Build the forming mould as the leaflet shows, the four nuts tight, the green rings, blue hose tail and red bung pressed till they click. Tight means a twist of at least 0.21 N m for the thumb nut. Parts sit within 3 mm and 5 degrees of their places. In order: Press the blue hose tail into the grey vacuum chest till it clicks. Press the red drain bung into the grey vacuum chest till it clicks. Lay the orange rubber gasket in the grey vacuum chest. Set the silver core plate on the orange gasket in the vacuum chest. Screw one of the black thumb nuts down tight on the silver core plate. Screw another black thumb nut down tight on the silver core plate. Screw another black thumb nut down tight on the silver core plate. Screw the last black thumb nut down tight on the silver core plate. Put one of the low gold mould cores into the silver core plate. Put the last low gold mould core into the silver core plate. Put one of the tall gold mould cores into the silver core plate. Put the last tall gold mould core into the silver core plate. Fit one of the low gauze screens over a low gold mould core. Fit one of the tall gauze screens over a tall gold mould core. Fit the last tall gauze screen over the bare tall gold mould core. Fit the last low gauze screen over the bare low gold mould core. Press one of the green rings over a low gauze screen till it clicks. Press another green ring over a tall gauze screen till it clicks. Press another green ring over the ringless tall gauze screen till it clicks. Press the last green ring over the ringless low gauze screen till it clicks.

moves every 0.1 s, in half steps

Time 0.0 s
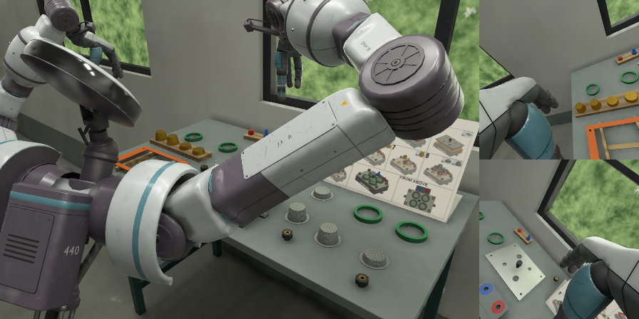C526 R533572512500600500534500594119t521486652i530630654m506630655e560536379 L381573572500600500467500406119t521514652i530370654m506370654e296603533

hold
B500501499
B500504496
B499508491
B499513486
B498518482
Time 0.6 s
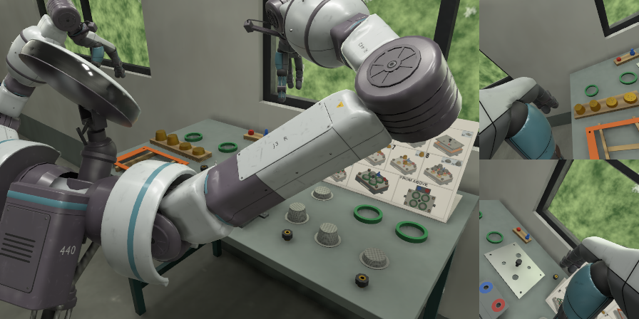C526 R533572510500600500536500593119t521486652i530630654m506630655e557536376 L383573574499600500465500406119t521514652i530370654m506370654e296603536

B498522479
B498525475
B498528471
B498531467
B498534465
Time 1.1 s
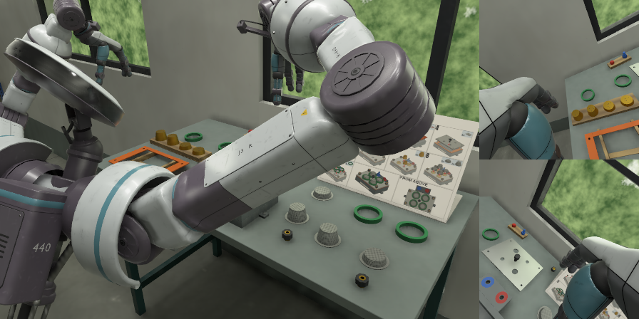C526 R530572502500600500544500590119t521486652i530630654m506630655e542536366 L387573579500600500456500410119t521514652i530370654m506370654e297603549

B498536463
B497538461
B497539459
B497540458
B498541458
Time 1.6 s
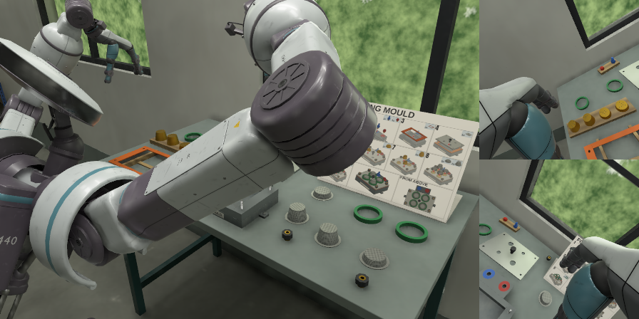C526 R525572489500600500556500583119t521486652i530630654m506630655e518536353 L394573585500600500444500417119t521514652i530370654m506370654e302603569

B498541458
B498540459
B497539460
B497538461
B497536463
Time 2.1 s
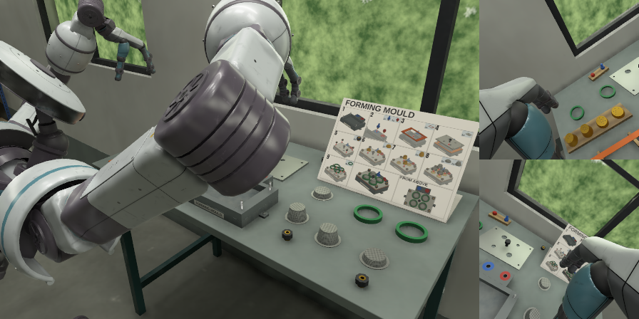C526 R519572477500600500568500574119t521486652i530630654m506630655e492536344 L403573592500600500433500426119t521514652i530370654m506370654e309603589

B498533466
B498530469
B498527472
B498523475
B499519480
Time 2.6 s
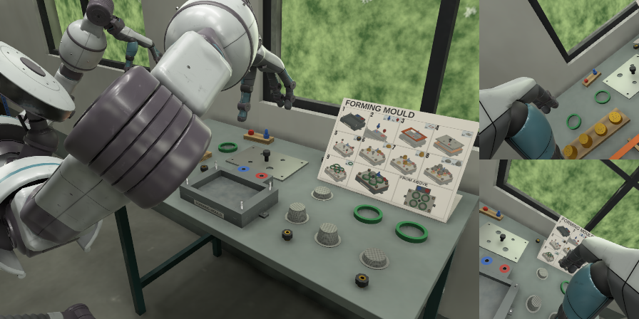C526 R513572469500600500575500566119t521486652i530630654m506630655e471536339 L410574595500600500425500434119t521514652i530370654m506370654e316603603

B499515484
B499512488
B499507492
hold
hold
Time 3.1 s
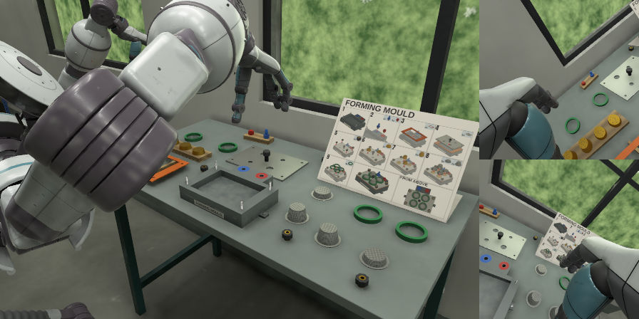C526 R510572466500600500578500563119t521486652i530630654m506630655e464536338 L413574596500600500423500437119t521514652i530370654m506370654e319603607

hold
hold
hold
hold
hold
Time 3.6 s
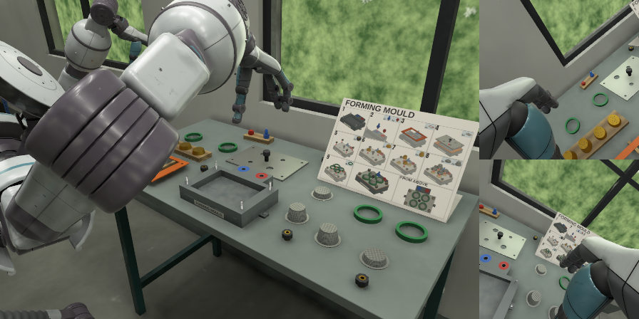C526 R511572466500600500578500563119t521486652i530630654m506630655e464536338 L413574596500600500423500437119t521514652i530370654m506370654e319603607

hold
hold
R502500498
R504500496
R507498489502502500500
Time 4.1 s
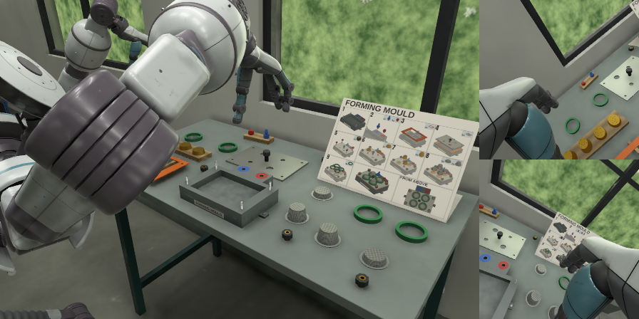C526 R511572465500600500578500563119t521486652i530630654m506630655e464536338 L413574596500600500423500437119t521514652i530370654m506370654e319603607

R510498483
R514498476502504500500e494510483
R517500470502504500500e492512481
R518498466502504500500e491518477
R522500461502506500500e493524475
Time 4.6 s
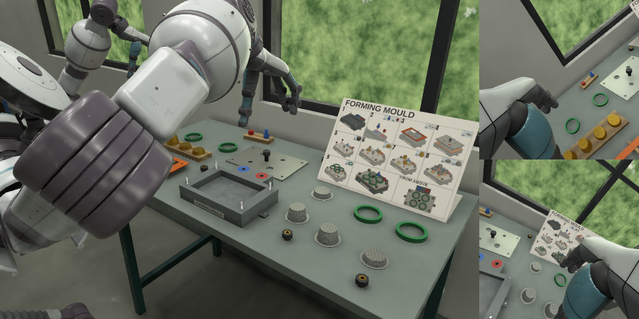C526 R515571458500600502580499560119t521486652i530630654m506630655e463540333 L413574596500600500423500437119t521514652i530370654m506370654e319603607

R525500457504506500500e493526471
R527504453504506500500e495532468
R527506451504506500500e494536466
R527508449504506500500e494540466
R528510447504506502500e494542466
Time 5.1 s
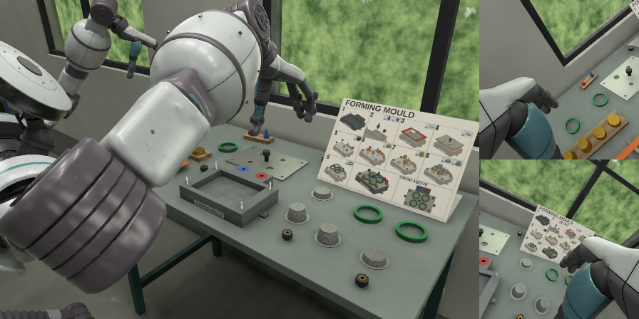C526 R522572446500600506583496556119t521486652i530630654m506630655e462549324 L413573596500600500423500437119t521514652i530370654m506370654e319603607

R528514447504506502500e497546468
R528518447504506502500e499550470
R529522449504504502500e501554472
R529526451504504504500e503558474
R527530455504504504500e506560477
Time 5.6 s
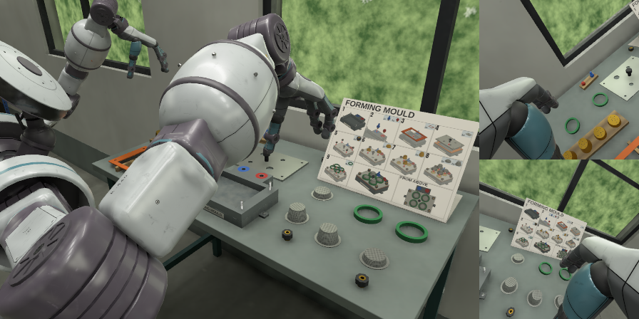C526 R529578433498599512585496552119t521486652i530630654m506630655e462564316 L413573596500600500423500437119t521514652i530370654m506370654e319603607

R526534461504502504500e508564479
R525536467504500504500e510562485
R523540473502500504500e513562489
R524542479502498504500e517564494
R521544490502496504500e520566498
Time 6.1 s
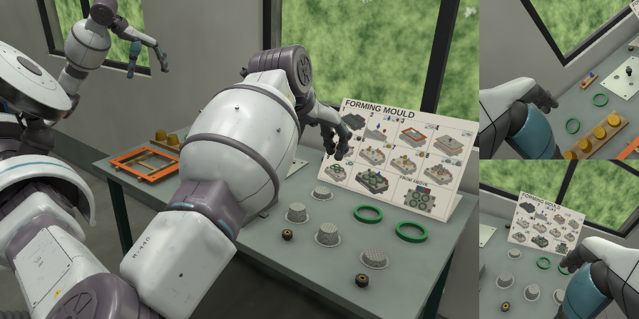C526 R535588426495599516585496552119t521486652i530630654m506630655e465581312 L413573596500600500423500437119t521514652i530370654m506370654e319603607

R520544498502496504500e525564505
R517544506502494504500e527562511
R516542514502492504500e532562517
R513540523500492504500e533560523
R511538531500490502500e538560530
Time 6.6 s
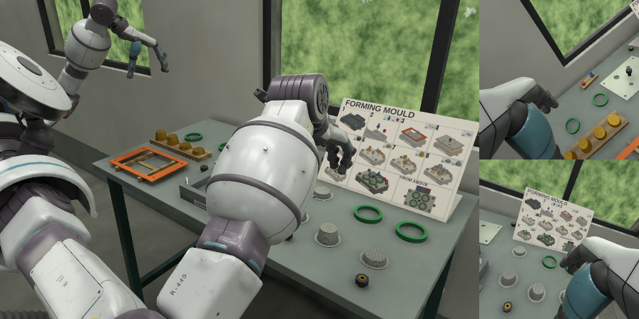C526 R539598429490598518582498557119t521486652i530630654m506630655e472597315 L413573596500600500423500437119t521514652i530370654m506370654e319603607

R508538537500488502500e540556534 Le500500502
R507532544500488500500e540550536
R502528552498486500500e547544547
R501526560498486500500e545538547
R501520560498486498500e541530548
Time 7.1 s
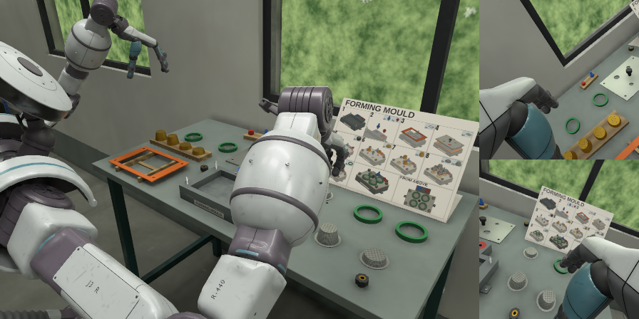C526 R540606442488598516575499566119t521486652i530630654m506630655e483609325 L413574596500600500423500437119t521514652i530370654m506370654e319603607

R499516561498486496500e539524548
R494512559496486496500e537518548
R490508559496486496500e538512552
R491504561495486494500e536508550
R489502562495486494500e534502551
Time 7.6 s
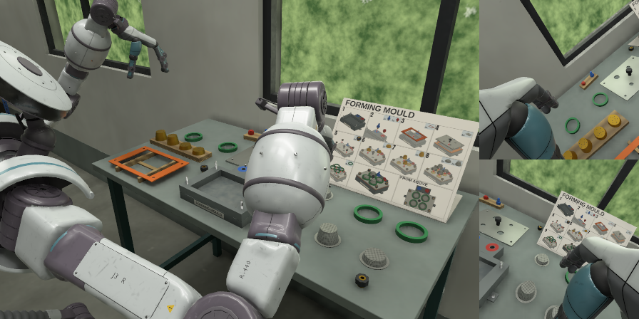C526 R538608457490599510566499575119t521486652i530630654m506630655e493614338 L413574596500600500423500437119t521514652i530370654m506370654e319603607

R488500558495486494500e532500551
R488496554495488492500e527494545
R487496550495490492500e525494544
R487494548495490492500e522492540
R487496544495490494500e520492538
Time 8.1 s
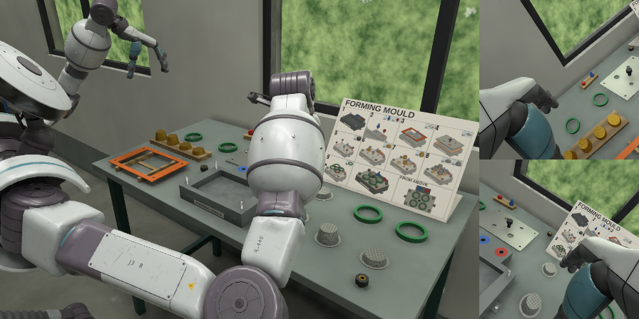C526 R535608470495600504558499582119t521486652i530630654m506630655e500613350 L413574596500600500423500437119t521514652i530370654m506370654e319603607

R488494540495490494500e518490534
R490492535497492494500e516490532
R491494529497494494500e513492529
R491494525498494496500e511490523
R492496521498494496500e508490517
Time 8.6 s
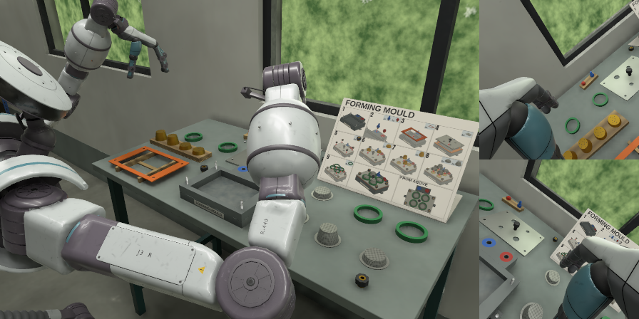C526 R533606478498600501552500585119t521486652i530630654m506630655e504610358 L413574596500600500423500437119t521514652i530370654m506370654e319603607

R494496517498496496500e505490511
R495496513e506496513
Re503498508
hold
hold
hold
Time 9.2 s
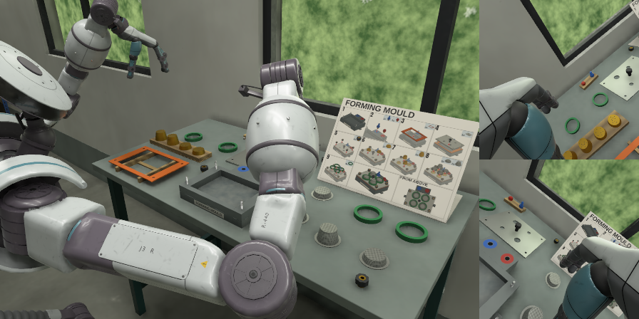C526 R532605480500600500551500586119t521486652i530630654m506630655e505609361 L413573596500600500423500437119t521514652i530370654m506370654e319603607

hold
Lm500501500
Li498500500m500515501
Li495500500m500553484
Li493500499m502569455
Li494500499m503552446
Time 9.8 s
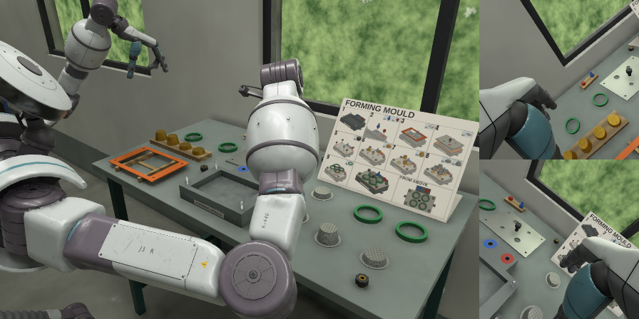C526 R532605480500600500551500586119t521486652i530630654m506630655e505609360 L413573596500600500423500437090t521514652i524371653m507435624e319603607

Lm502522461
hold
Lm500502492
Lm500500495
hold
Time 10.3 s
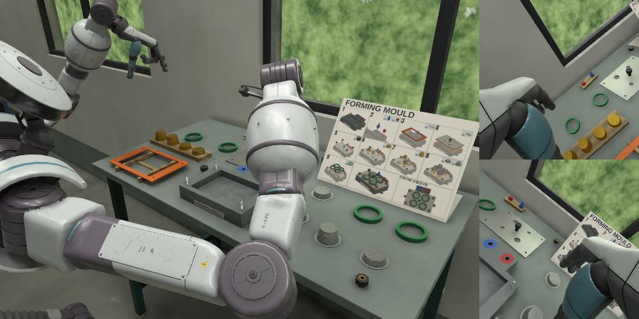C526 R532605480500600500551500586119t521486652i530630654m506630655e505609360 L413573596500600500423500437085t521514652i522371653m508446594e319603607

Ri501500500
Ri502500500m501500500
Ri503500500m502500500
Rm503500500
hold
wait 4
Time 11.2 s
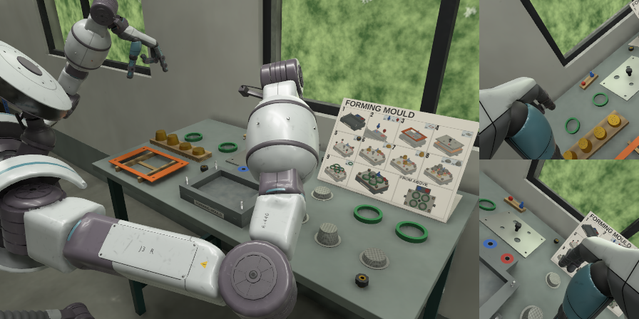C526 R532605480500600500551500586119t521486652i533629654m509630655e505609360 L413573596500600500423500437085t521514652i522371653m508446593e319603607

R507506487500498500500t500502501i501495501m500497500 L521510506t500497501i500510502e500494500
R515512470t500506501i501491501m500494500 L545522511500502500500t500494501i500513502e500488500
R528520447500498500500t500509501i500489500m500491500 L574536518t500491501i500514501e496470498
R539526429500496500500t500511501i500490500m500490500 L597546524500504500500t500490500i500511500e506472499
R545532415500496500500t500511501i500490500m500489500 L612554528500504498500t500490500i500511500e536490500
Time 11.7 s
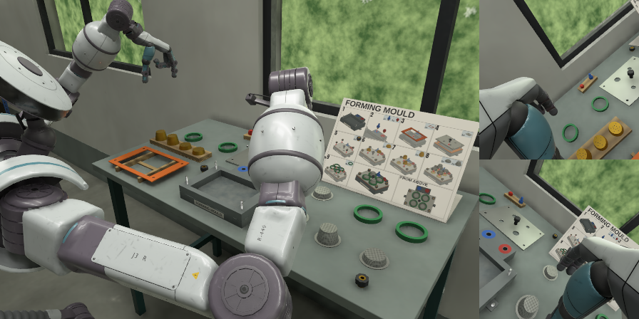C526 R537609470500600500550500587104t521494653i533617654m509621654e501610352 L426580600499600500422499438067t522504653i522387654m508446593e320598607

R546534408500494500500i500490500m500489500 L618560529500504498500t500490500i500511500
R548536406500494500500i500489500m500489500 L620564531502506498500t500490500i500511500
R548540406500494500500t500501498i500489500m500489500 L620566531502506498500t500489500i500510500
R548540408500494500500t500505499i500489500m500489500 L620562531502506496500t500489500i500510500e576524496
R546538406500492500500t500508499i500489500m500489500 L618564531502506498500t500489500i501511500e576522492
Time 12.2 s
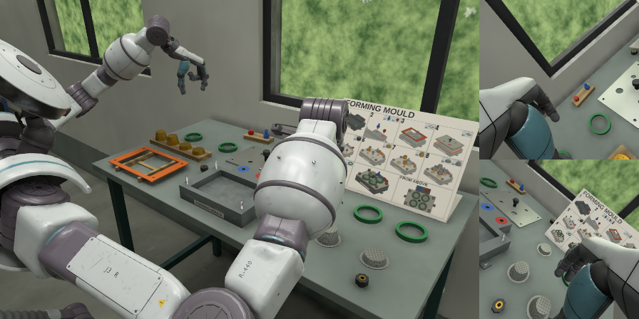C526 R549619447500600500545500589077t522504653i534599655m509603655e489609332 L456595607499600500419499442042t522488653i522404654m508446593e339603607

R546540408500492500500t500510500i500490500m500489500 L618564531502508498500t500489500i501510500e577520489
R546538408500492500500t500510500i500495500m500490500 L618562529502508496500t500490500i500504500e585530485
R544548409500492502500t500511500i500497500m500495500 L618566529502508496500t500490500i500503500e588538480
R546544410500494500500t500511500m500497500 L620566529502506498500t500499500i500503500m500500499
R545550415500496500500t499500500 L618570529502506498500t501489498i502516497m500500497
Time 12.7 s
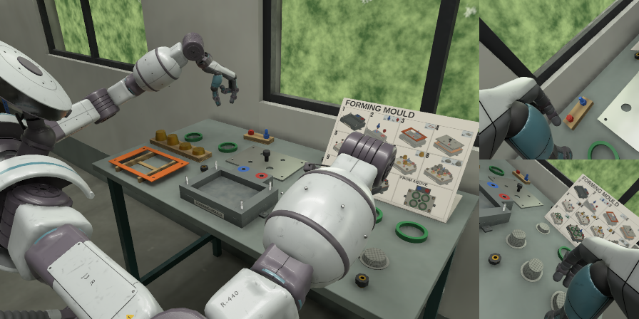C526 R561629423500600500538500592050t522520653i534590655m509591655e479605321 L486611615499600499415499447024t521474653i523413655m508446593e361609602

R541550419500496500500t500507499i500495499m500494499 L616570530502506498500t500499500i499500500m501500500
R533546434500496500500t500501500i500499500m500499500 L614572530502506498500t500497501i499496501m500500501
R525542449t500505500 L610574528t499501501e584508461
R517536470t500506500i500499500m500499500 L597570524504504496500
R508526483t501515498i499494499m500494498 L579562520
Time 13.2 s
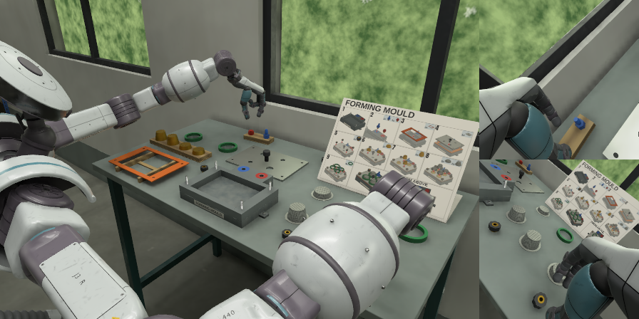C526 R569641408500600500536500593042t521526653i534588654m509588654e474603317 L514628622499600499413498451020t521470653i522414655m508446593e384612592

R501514494t500501500i500501500m500501500 L552552512
L529540509502500498500
L513520505
R500498500
R500498500500498500500
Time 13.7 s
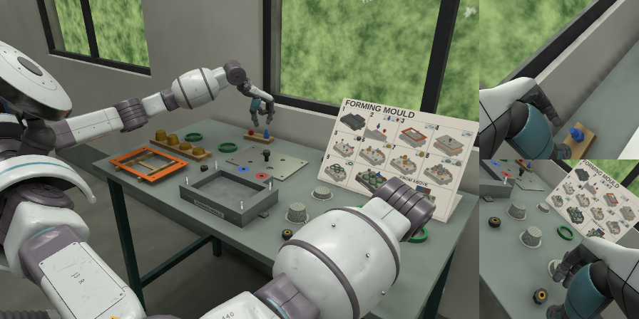C526 R569643407500600500536500593041t521527653i533589654m509589654e474603316 L522636625500600500412500452020t521470653i522414655m508446593e391614588

R500500500
hold
hold
hold
L508514495500504500500
L515528490500508500500
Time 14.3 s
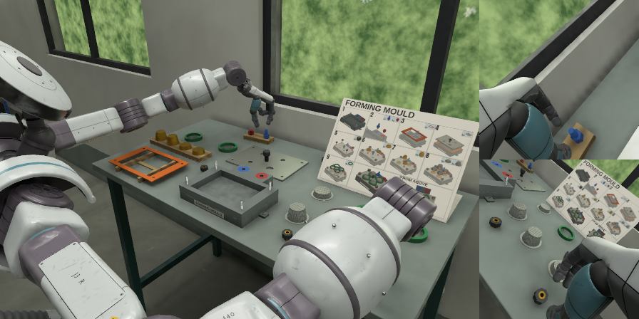C526 R569642407500600500535500594041t521527653i533589654m509589654e474603316 L522638624500600500412500453020t521470653i522414655m508446593e391615588

L521536486500510500500
L521534488500510500500
L513534493
L504534498
L500530500
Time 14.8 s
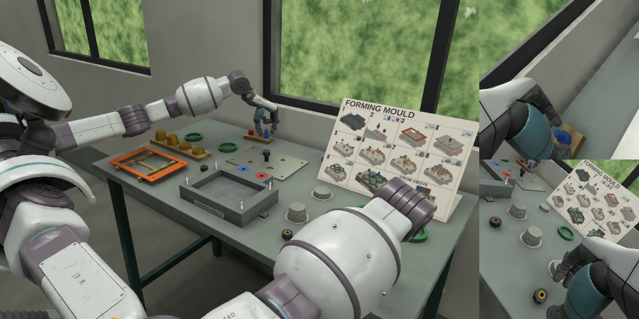C526 R569643407500600500535500594041t521527653i533589654m509589654e474603316 L526647622500600500409500458020t521470653i522414655m508446593e393619586

L498524500
L500514500
hold
L500500500
Lt500497500i500503500
Lt500494500i501506500
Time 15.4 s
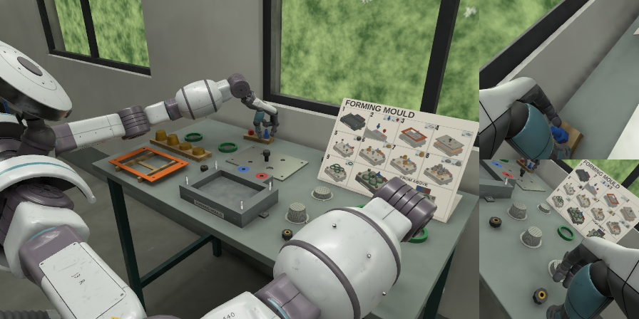C526 R569643407500600500535500594041t521527653i533589654m509589654e474603316 L526649622500600500409500458019t521470653i522414655m508446593e393621586

Lt500494500i501506500
Lt500495500i501506500
Lt500496500i500506500
Lt500496500i500506500
Lt500499500i500502500
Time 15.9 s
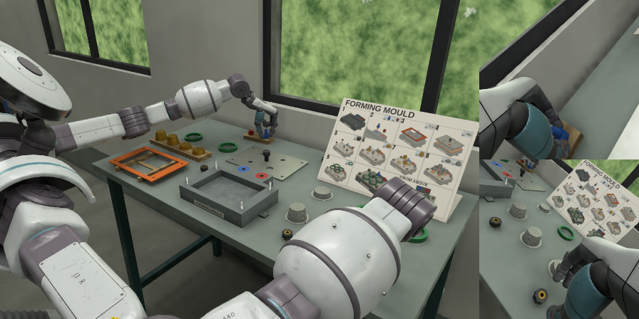C526 R569643407500600500535500594041t521527653i533589654m509589654e474603316 L526649622500600500409500458008t521463654i523423656m508446593e393621586

Lt501487496i502514495m500500498
Lt503473490i505526489m500501496
Lt504464485i507535484
Li506533484m500500496
Lt505465485i506534484m501500496
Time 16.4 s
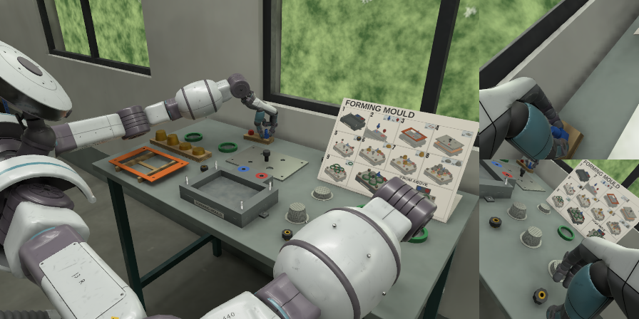C526 R569643407500600500535500594041t521527653i533589654m509589654e474603316 L526649622500600500409500458004t520461653i524425654m508446589e393621586

Lm501500496
Lt506465486m500500496
hold
Lm500500496e496492502
Le493480507
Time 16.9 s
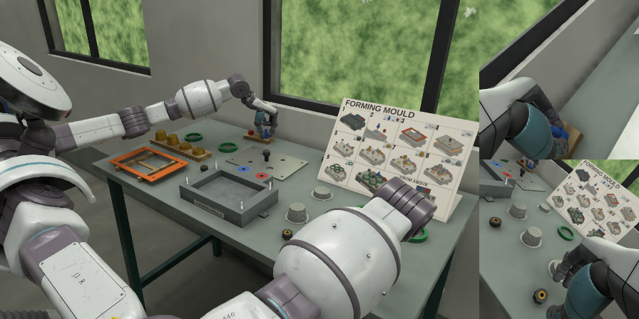C526 R569643407500600500535500594041t521527653i533589654m509589654e474603316 L526650622500600500409500458004t520460653i524425655m509446583e393621586

L500498500m500499497e489468511
Le489464511
Le489462509
L502498498m500499498e493462507
Le493460507
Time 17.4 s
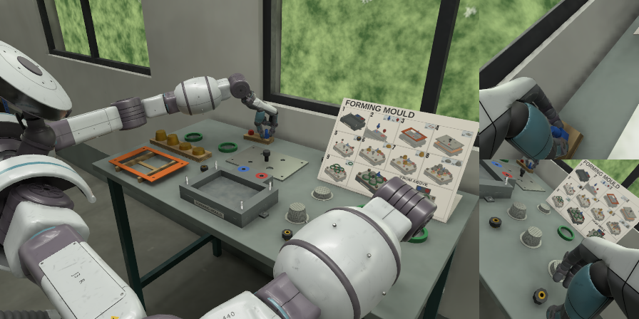C526 R569642407500600500535500594041t521527653i533589654m509589654e474603316 L526649622500600501409500458005t520460653i524425655m509445579e390612589

hold
hold
L500500500
hold
hold
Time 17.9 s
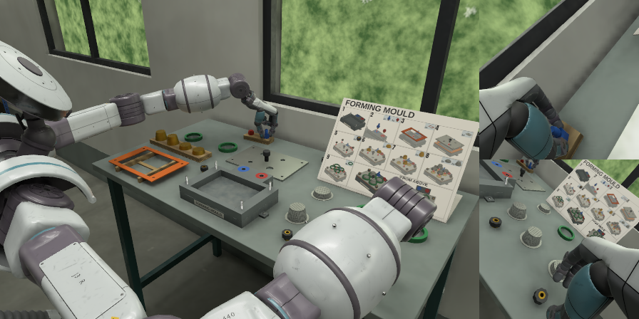C526 R569642407500600500535500594041t521527653i533589654m509589654e474603316 L526649622500600500409500458005t520460653i524425655m509444578e390609589

hold
L500492500t507465486
L500486500
L500476500e502480500
L500470500
L500458500
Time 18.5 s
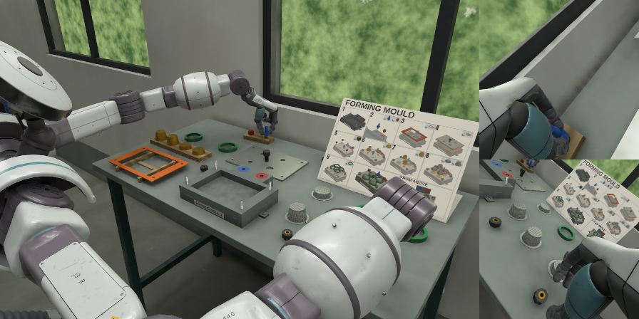C526 R569642407500600500535500594041t521527653i533589654m509589654e474603316 L526645622500600500409500458005t521461653i524425655m509444578e390605589

L500450498
L497444488
L491444473500502500500
L482452442
L474458412498502500500e460482520
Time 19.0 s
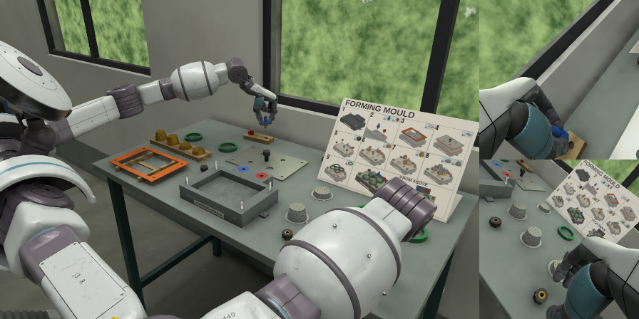C526 R570643407500600500535500594041t521527653i533589654m509589654e474603316 L524632616500600501409500459005t521461653i524425655m509444578e388600590

L468472389498504500500e456484523
L463478379e462486520
L462486373498504502500e470492515
L462488373498506502500e473496513
L462492373498506502500t508465486i506534485e483494508
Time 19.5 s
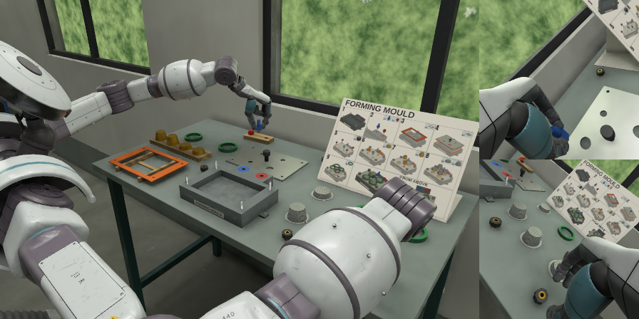C526 R569643407500600500535500594041t521527653i533589654m509589654e474603316 L515627586501600501408501462005t521461653i524425655m509444578e378597595

L462498375498506502500e487496506
L462498373498506502500e496490500
L462506373496506502500e500500500
L464510377e510496495
L465516385498504502500
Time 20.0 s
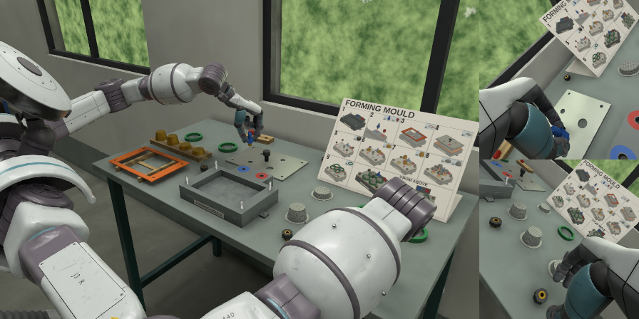C526 R569643407500600500535500594041t521527653i533589654m509589654e474603316 L505627555501600500406501465005t523461653i524425655m509444578e377596596

L471520403
L478524424
L487526451498502502500
L491524471
L497516488
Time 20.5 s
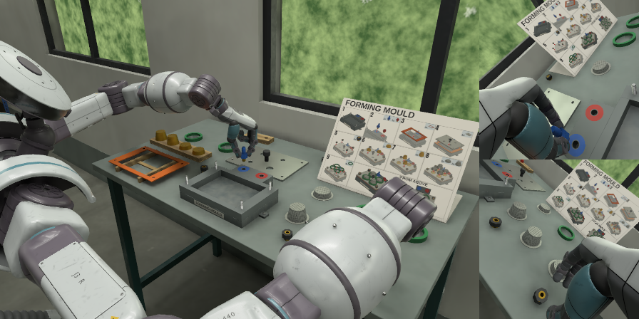C526 R569643407500600500535500594041t521527653i533589654m509589654e474603316 L500633537500600501406500467005t523461653i524425655m509444578e380598595

hold
L500500500
hold
hold
L500504500
L500508498500498500500
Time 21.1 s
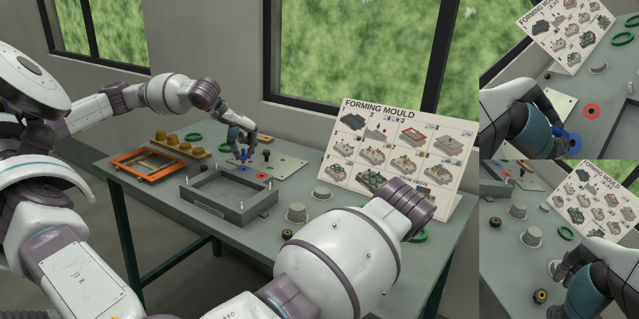C526 R569642407500600500535500594041t521527653i533589654m509589654e474603316 L500634537500600500406500467005t523461653i524425655m509444578e380599595

L500510498502498500500e500496500
L500510498
L500510498502498498500
L498512496502498498500
L498512496502498500500
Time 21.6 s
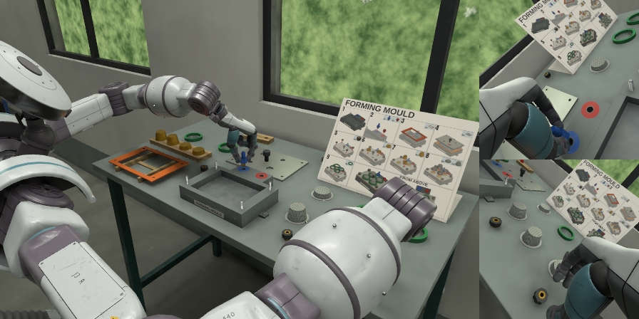C526 R569643407500600500535500594041t521527653i533589654m509589654e474603316 L499637536501600502406501466005t523461653i524425655m509444578e380599595

L500512498502498500500
L500510498
L500508500
L500508500
L500512500
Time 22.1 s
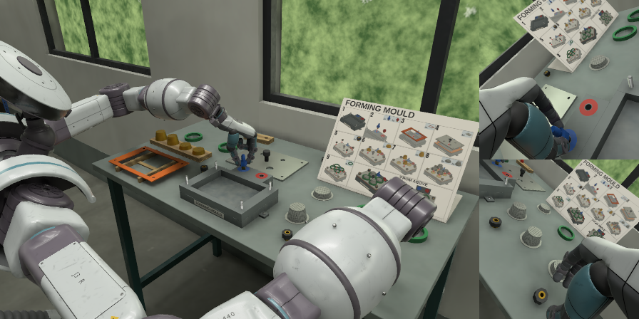C526 R569642407500600500535500594041t521527653i533589654m509589654e474603316 L499639536501600502406502465005t523461653i524425655m509444578e380601595

L500512500
L500512500
L500514500
L500512500
L500512500
